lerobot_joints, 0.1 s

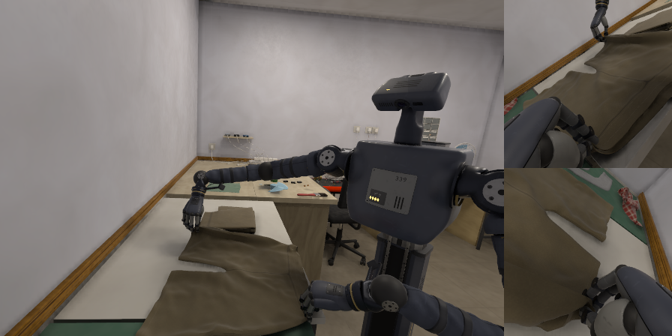R joints 18 71 -15 57 108 -74 -79, 447 -611 59, -2 -3 -100, 70 71 -3, 0, tips 18 50 119, 24 61 125, 4 58 125, -13 54 122, -27 56 109. L joints 13 26 -48 119 43 -52 -4, 362 -54 26, -2 -36 -93, -49 81 -31, 0, tips 11 -51 120, 21 -56 126, 4 -59 128, -13 -47 122, -28 -49 109. Torso joints 698. Base. Camera 869 265 532, -62 -76 -20, -78 62 6
{"right_j1.pos": 17.9, "right_j2.pos": 71.4, "right_j3.pos": -15.4, "right_j4.pos": 57.2, "right_j5.pos": 107.8, "right_j6.pos": -74.1, "right_j7.pos": -79.0, "right_grip.pos": 0, "right_thumb_x.pos": 17.7, "right_thumb_y.pos": 49.8, "right_thumb_z.pos": 119.5, "right_index_x.pos": 23.5, "right_index_y.pos": 60.7, "right_index_z.pos": 125.5, "right_middle_x.pos": 4.1, "right_middle_y.pos": 58.4, "right_middle_z.pos": 125.2, "right_ring_x.pos": -12.8, "right_ring_y.pos": 54.1, "right_ring_z.pos": 121.7, "right_little_x.pos": -27.1, "right_little_y.pos": 55.5, "right_little_z.pos": 109.1, "left_j1.pos": 12.6, "left_j2.pos": 25.7, "left_j3.pos": -48.0, "left_j4.pos": 118.7, "left_j5.pos": 42.8, "left_j6.pos": -51.6, "left_j7.pos": -4.3, "left_grip.pos": 0, "left_thumb_x.pos": 10.6, "left_thumb_y.pos": -51.1, "left_thumb_z.pos": 119.9, "left_index_x.pos": 21.1, "left_index_y.pos": -55.5, "left_index_z.pos": 126.4, "left_middle_x.pos": 3.9, "left_middle_y.pos": -58.5, "left_middle_z.pos": 127.9, "left_ring_x.pos": -12.6, "left_ring_y.pos": -47.2, "left_ring_z.pos": 121.7, "left_little_x.pos": -28.0, "left_little_y.pos": -48.8, "left_little_z.pos": 109.4, "t1.pos": 698.1, "forward.pos": 0.0, "left.pos": 0.0, "turn_left.pos": 0.0}

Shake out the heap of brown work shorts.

{"right_j1.pos": 21.6, "right_j2.pos": 71.2, "right_j3.pos": -17.9, "right_j4.pos": 59.9, "right_j5.pos": 103.7, "right_j6.pos": -74.8, "right_j7.pos": -73.9, "right_grip.pos": 0, "right_thumb_x.pos": 19.6, "right_thumb_y.pos": 70.6, "right_thumb_z.pos": 107.5, "right_index_x.pos": 20.1, "right_index_y.pos": 41.1, "right_index_z.pos": 117.2, "right_middle_x.pos": 4.5, "right_middle_y.pos": 49.6, "right_middle_z.pos": 121.0, "right_ring_x.pos": -12.8, "right_ring_y.pos": 54.0, "right_ring_z.pos": 121.7, "right_little_x.pos": -27.0, "right_little_y.pos": 55.5, "right_little_z.pos": 109.1, "left_j1.pos": 12.6, "left_j2.pos": 25.7, "left_j3.pos": -48.0, "left_j4.pos": 118.6, "left_j5.pos": 42.8, "left_j6.pos": -51.7, "left_j7.pos": -4.3, "left_grip.pos": 0, "left_thumb_x.pos": 19.7, "left_thumb_y.pos": -73.3, "left_thumb_z.pos": 107.2, "left_index_x.pos": 19.6, "left_index_y.pos": -32.9, "left_index_z.pos": 116.1, "left_middle_x.pos": 4.7, "left_middle_y.pos": -43.2, "left_middle_z.pos": 119.7, "left_ring_x.pos": -12.6, "left_ring_y.pos": -47.2, "left_ring_z.pos": 121.7, "left_little_x.pos": -28.0, "left_little_y.pos": -49.3, "left_little_z.pos": 109.4, "t1.pos": 698.1, "forward.pos": 0.0, "left.pos": 0.0, "turn_left.pos": 0.0}
